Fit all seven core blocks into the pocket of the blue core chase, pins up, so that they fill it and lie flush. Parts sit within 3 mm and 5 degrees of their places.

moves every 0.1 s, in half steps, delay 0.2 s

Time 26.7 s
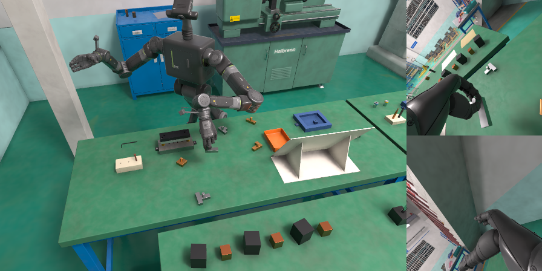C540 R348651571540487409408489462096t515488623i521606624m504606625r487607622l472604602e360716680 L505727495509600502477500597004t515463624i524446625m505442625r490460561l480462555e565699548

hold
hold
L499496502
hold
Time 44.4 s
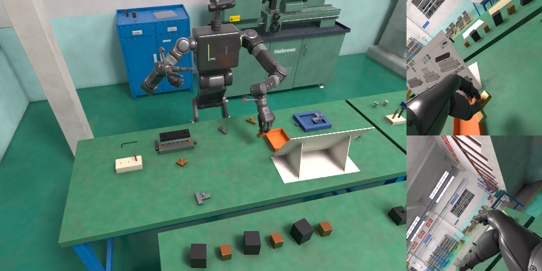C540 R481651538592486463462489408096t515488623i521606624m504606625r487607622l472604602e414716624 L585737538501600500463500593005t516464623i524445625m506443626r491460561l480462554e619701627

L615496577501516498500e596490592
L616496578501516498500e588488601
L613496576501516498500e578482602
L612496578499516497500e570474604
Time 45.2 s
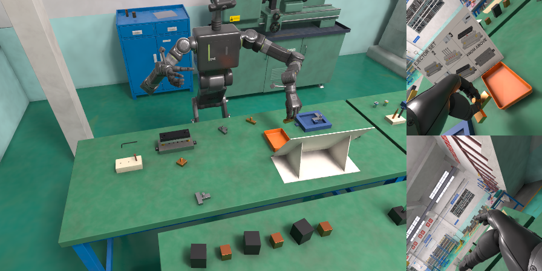C540 R481651538592487463462489408096t515488623i521606624m504606625r487607622l472604602e414716624 L630736567505600499483501599005t516464623i524445625m506443626r491460561l480462554e652694666

L614496579501516498500
L614494579499516497500
L610496574499516497500
L604498571499514497500
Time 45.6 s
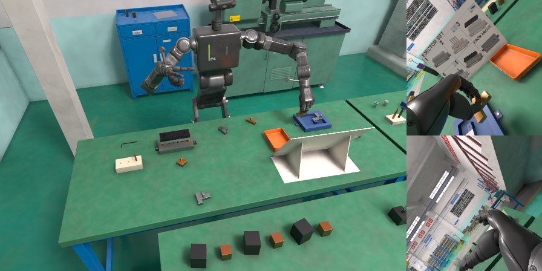C540 R482651538592487463462489408096t515488623i521606624m504606625r487607622l472604602e414716624 L653737582506600499494501600005t516464623i524445625m506443626r491460561l480462554e657685685

L587510560499512497500
L565528547499510497500
L539546528
L518558513
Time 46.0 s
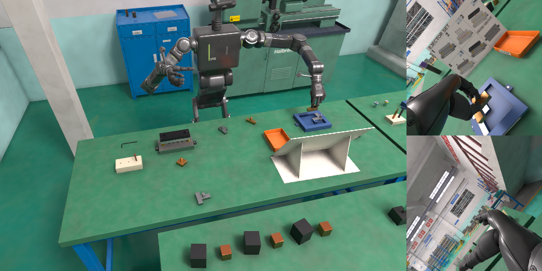C540 R482651538592487463462489408096t515488623i521606624m504606625r487607622l472604602e414716624 L671739594507600498503502600005t516464623i524445625m506443626r491460561l480462554e658679695

L502556504
L497540501
L497520501
L497506501
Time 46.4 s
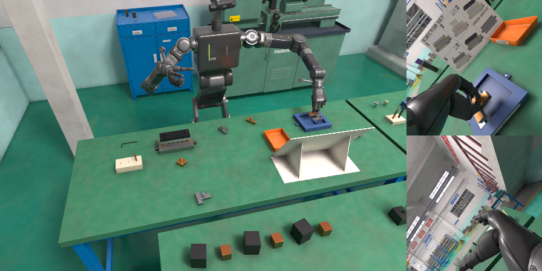C540 R482651538592487463462489408096t515488623i521606624m504606625r487607622l472604602e414716624 L673750596507600498504502600005t516464623i524445625m506443626r491460561l480462554e658682694

hold
L497496501
hold
hold
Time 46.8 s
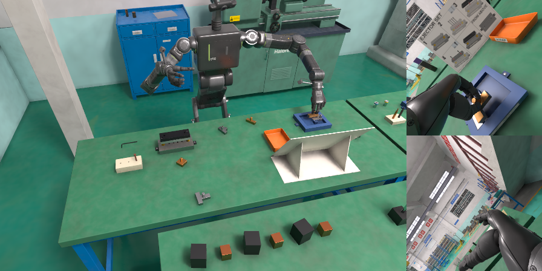C540 R482651538592487463462489408096t515488623i521606624m504606625r487607622l472604602e414716624 L673752596508600498504502600005t516464623i524445625m506443626r491460561l480462554e658682694

hold
L497494501
L496494500
hold
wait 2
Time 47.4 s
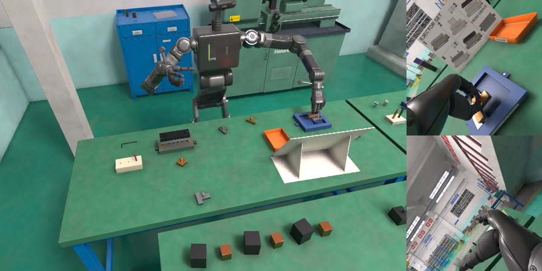C540 R482651538592487463462489408096t515488623i521606624m504606625r487607622l472604602e414716624 L673752596508600498504502600005t516464623i524445625m506443626r491460561l480462554e658682694

L497496501500502500500
L497498501499504497500
L498500503500506496500
L498500503
L498502503
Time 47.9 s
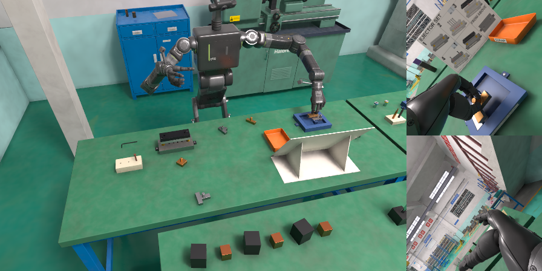C540 R482651538592487463462489408096t515488623i521606624m504606625r487607622l472604602e414716624 L673752596508600497506502600005t516464623i524445625m506443626r491460561l480462554e658682694

L499504502
L497506501
L498506499
L497508501
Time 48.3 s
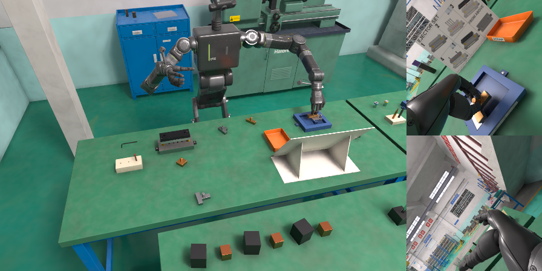C540 R482651538592487463462489408096t515488623i521606624m504606625r487607622l472604602e414716624 L673753596509600498507502600005t516464623i524445625m506443626r491460561l480462554e658683694

L497508501
L497508501
L500506500
L500506500
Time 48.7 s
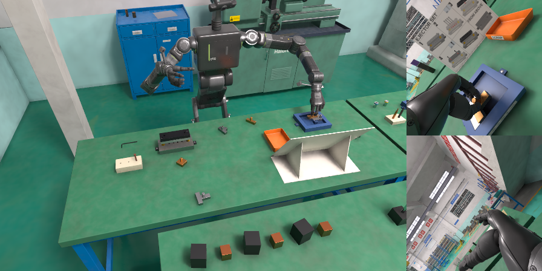C540 R482651538592487463462489408096t515488623i521606624m504606625r487607622l472604602e414716624 L673756596509600498507502600005t516464623i524445625m506443626r491460561l480462554e658684693

L499504502
L499500502
hold
hold
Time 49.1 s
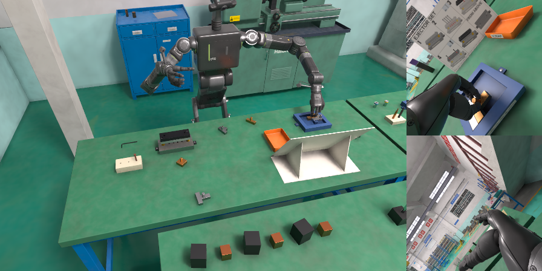C540 R482651538592487463462489408096t515488623i521606624m504606625r487607622l472604602e414716624 L673758596509600498507502600005t516464623i524445625m506443626r491460561l480462554e658684693

hold
Lt501491497i499505498m500505498l499500500
Lt500497499i500502499m500502499l499500500
L499494502t500501500i500499500m500499500l501500500
Lt500501500i500498500l501500500
Lt500502500i499498500m500498500
Lt500502500i499498500m500498500
Lt500503500i500497500m500496500
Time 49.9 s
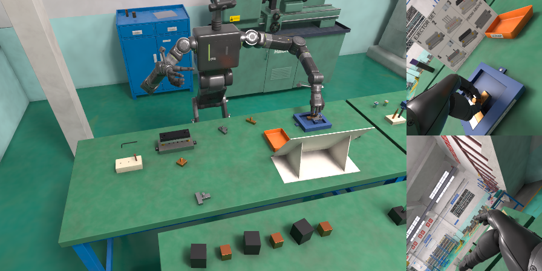C540 R482651538592487463462489408096t515488623i521606624m504606625r487607622l472604602e414716624 L673757596509600498507502600008t516465624i525443625m506442626r491460561l480462554e658684693

Lt500502500i500497500
Lt500501500i500497500m500497500r500500501l500500501
L498494499t500504500i500494500m500495499r500500502l500500502
L498484499t500506500i500493500m500494499
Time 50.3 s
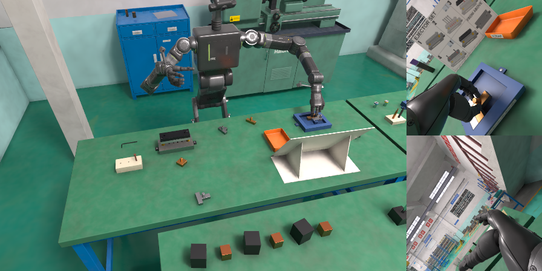C540 R482651538592487463462489408096t515488623i521606624m504606625r487607622l472604602e414716624 L673757596509600498507502600015t516468624i524439625m506438626r491460561l479462554e658684693

L495466501496498500500t499506501r500500502l500500502
L487446506489496495500m501498500r500500502
L479440511482492491500
L476450513477490491500r499500502l500500501
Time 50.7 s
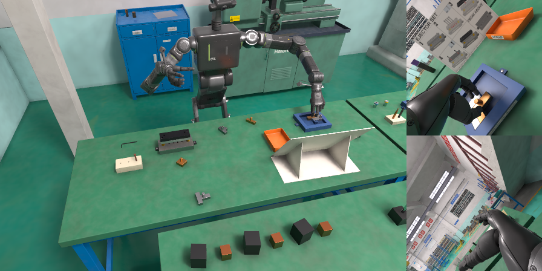C540 R482651538592487463462489408096t515488623i521606624m504606625r487607622l472604602e414716624 L673753596510599496506504600027t515474624i524432625m506432625r491460563l479462557e658681696

L474462512477490491500
L472464511476490490500r500500502l500499501
L473470509477490491500
L473478509479492492500l500499501
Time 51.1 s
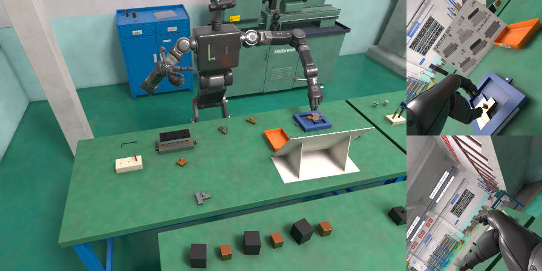C540 R481651538592487463462489408096t515488623i521606624m504606625r487607622l472604602e414716624 L669744598517597482500518598028t515475625i524432625m507432625r490460565l479462558e658671703

L476490509482492491500
L477492507482492491500
L477494507480492490500
L478492505480492490500
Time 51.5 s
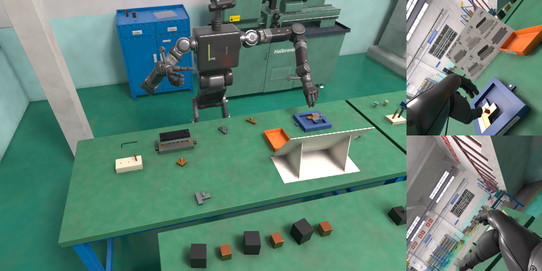C540 R481651538592487463462489408096t515488623i521606624m504606625r487607622l472604602e414716624 L664740600524592471496531595028t515475625i524432625m507432625r490460566l479461559e657667707

L478492505480492490500
L474494508477490488500
L462498512469486481500
L457500513466486479500
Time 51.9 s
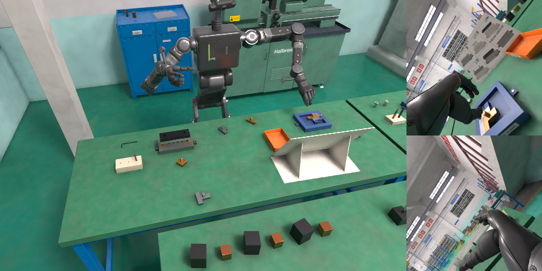C540 R481651538592487463462489408096t515488623i521606624m504606625r487607622l472604602e414716624 L660739601532586460494544590028t515475625i524432625m507432625r490460566l479461559e657667708

L463500510473488483500
L478500505483492490500
hold
hold
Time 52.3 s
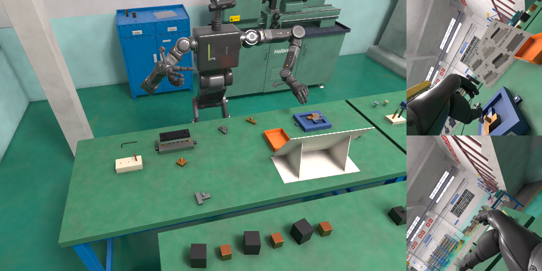C540 R481651538592487463462489408096t515488623i521606624m504606625r487607622l472604602e414716624 L654738603545572448492561579028t515475625i524432625m507432625r490460566l479461559e658672705

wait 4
L501500498
hold
hold
hold
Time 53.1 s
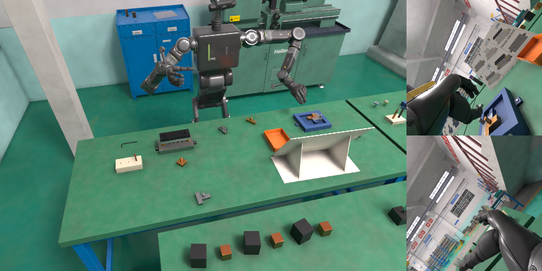C540 R481651538592487463462489408096t515488623i521606624m504606625r487607622l472604602e414716624 L653738603547571447492563578028t515475625i524432625m507432625r490460566l479461559e658673704

B501499497
B504494486
B508487470
B513481455
B516475443
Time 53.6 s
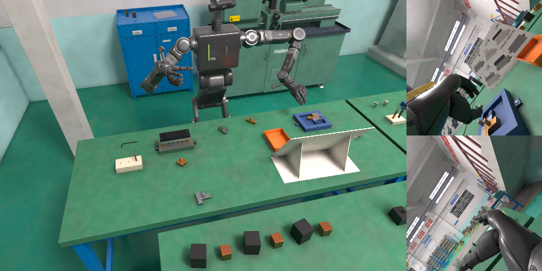C540 R477650539591487461459489409096t515488623i521606624m504606625r487607622l472604602e410716626 L650739598545571446494563577028t515475625i524432625m507432625r490460566l479461559e656673696

L494498494 B518472436
B518470432
B518471432
B516474439
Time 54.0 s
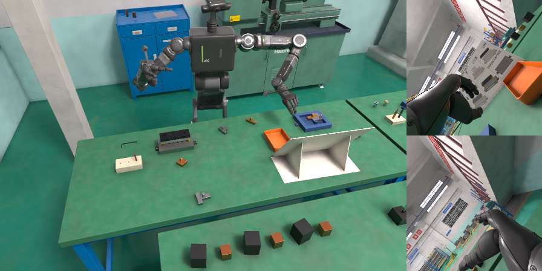C540 R442651539583487445444489418096t515488623i521606624m504606625r487607622l472604602e391716639 L624738567535571439508563577028t515475625i524432625m507432625r490460566l479461559e647673661

B514478449
B511483462
B506491479
B503496490
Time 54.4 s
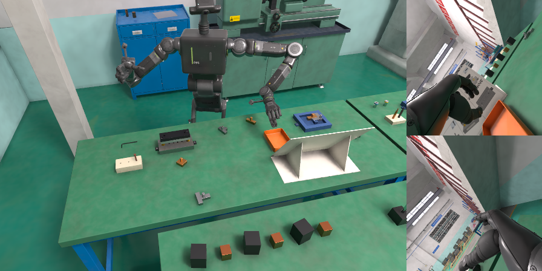C540 R409651546572487432431489429096t515488623i521606624m504606625r487607622l472604602e378716652 L593738543524571434522562575028t515475625i524432625m507432625r490460566l479461559e634673634

B506497487
B512493471
B519488455
B524484443
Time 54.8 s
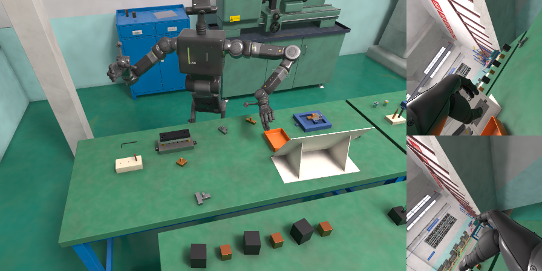C540 R402650550569486428427489432096t515488623i521606624m504606625r487607622l472604602e375716656 L585738537520571432525563574028t515475625i524432625m507432625r490460566l479461559e629673624

B528481435
B529480432
B529480433
B525483440
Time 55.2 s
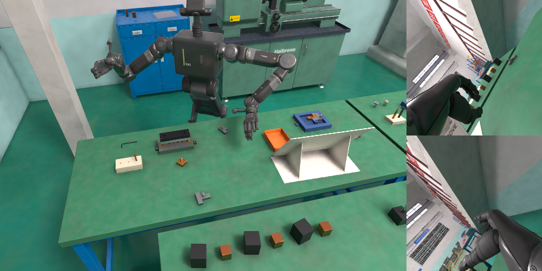C540 R373651559555487417416489446096t515488623i521606624m504606625r487607622l472604602e366716670 L551739514508571430538563568028t515475625i524432625m507432625r490460566l479461559e609673591

B521486449
B515490463
B509494479
hold
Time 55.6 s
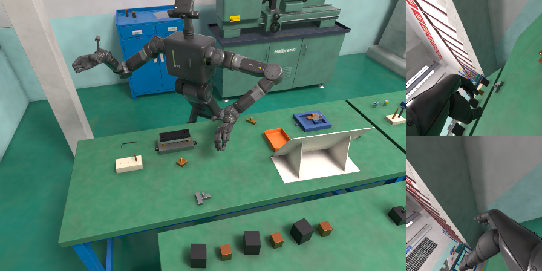C540 R348651573540487409408489461096t515488623i521606624m504606625r487607622l472604602e360716683 L515739499496571430549562561028t515475625i524432625m507432625r490460566l479461559e589673567

hold
hold
hold
hold
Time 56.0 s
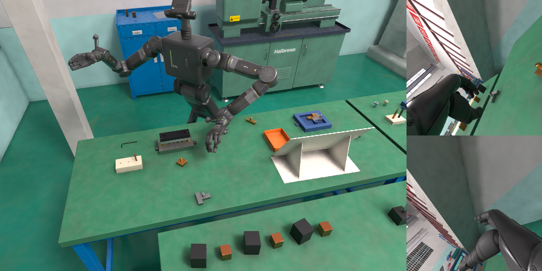C540 R345651576538487408408489463096t515488623i521606624m504606625r487607622l472604602e360716684 L511738498495571430550563560028t515475625i524432625m507432625r490460566l479461559e587673565

hold
hold
hold
hold
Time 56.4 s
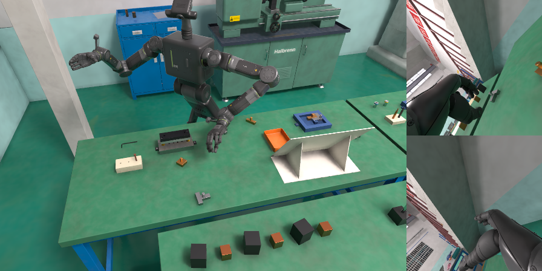C540 R345651576538487408408489463096t515488623i521606624m504606625r487607622l472604602e360716683 L511738497495571430550563560028t515475625i524432625m507432625r490460566l479461559e587673565

L497498486505498499500
L491498469513494498500
L485496437526488500500
L477496411538484500500
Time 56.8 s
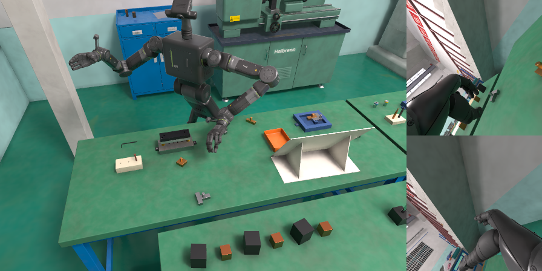C540 R345651576538487408408489463096t515488623i521606624m504606625r487607622l472604602e360716683 L511738496496573431550561561028t515475625i524432625m507432625r490460566l479461559e587674565

L473494394544484501500
L471492391546482502500
L472494389545482504500
L470496388546482505500
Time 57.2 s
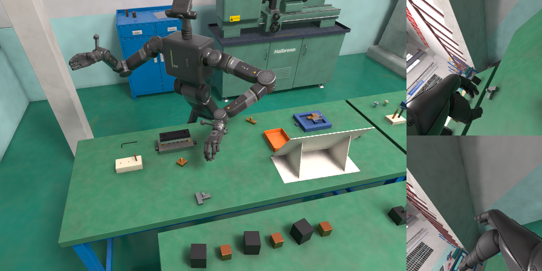C540 R345651576538487408408489463096t515488623i521606624m504606625r487607622l472604602e360716683 L507739479502587451543543579028t515475625i524432625m507432625r490460566l479461559e580680557

L471500386548482506500e395520422
L472510396544482508500e388516430
L478524409538484507500
L484542434527488505500
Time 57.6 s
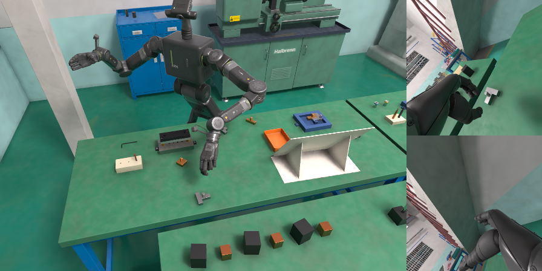C540 R345651575538487408408489463096t515488623i521606624m504606625r487607622l472604602e360716683 L501739458503598482531516594028t515475625i524432625m507432625r490460566l479461559e560685543

L491554457517492503500
L498554480509494501500
L502540492
L503522499
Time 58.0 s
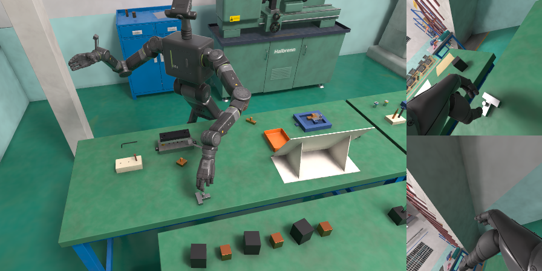C540 R345651575538487408408489463096t515488623i521606624m504606625r487607622l472604602e360716684 L498748446500600500524500597028t515475625i524432625m507432625r490460566l479461559e543690537

L503510502498500499500
hold
hold
hold
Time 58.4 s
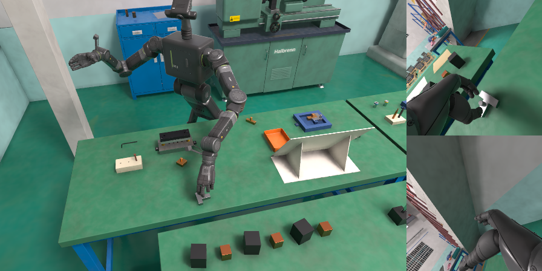C540 R345651575538487408408489463096t515488623i521606624m504606625r487607622l472604602e360716684 L498753445500600500523500597028t515475625i524432625m507432625r490460566l479461559e542691537

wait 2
L500496504
hold
L502496504
hold
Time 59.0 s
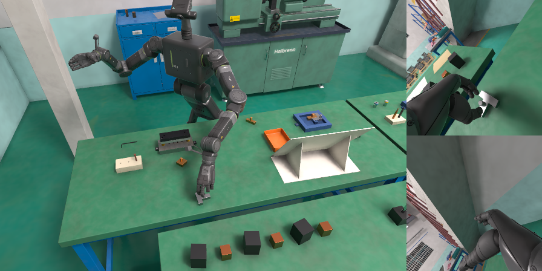C540 R345651575538487408408489463096t515488623i521606624m504606625r487607622l472604602e360716684 L498752446500600500523500597028t515475625i524432625m507432625r490460566l479461559e542691537

hold
hold
L500512500t500494500i500505500m500505500
L498526499
L500534500t500494500i500505500m500505500
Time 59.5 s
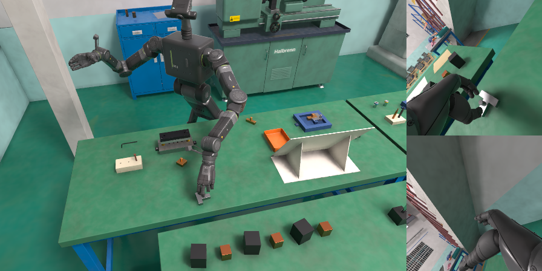C540 R345651575538487408408489463096t515488623i521606624m504606625r487607622l472604602e360716684 L498753446500600500523500597028t515475625i524432625m507432625r490460566l479461559e542692537

L501530503t500495500i500505500m500505500
L501522503t500495500i500505500m500505500
L499514502t500495500i500506500m500505500
Lt500494500i500506500m500505500
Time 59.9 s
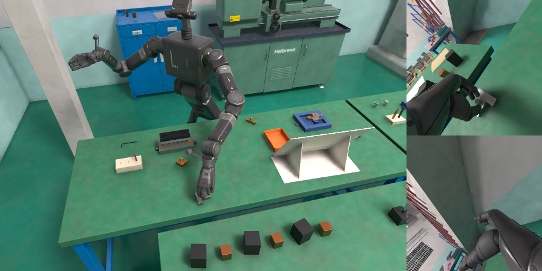C540 R345651575538487408408489463096t515488623i521606624m504606625r487607622l472604602e360716684 L498759445500600500523500597013t515467625i524439626m507439625r490460566l479461559e540694537

Lt500500499i500506500m500505500
Lt500500499i500506500m499500500
Lt501491497i499503498m499503498r500500499
Lt502481494i498505497m499506496r500500497l500500498
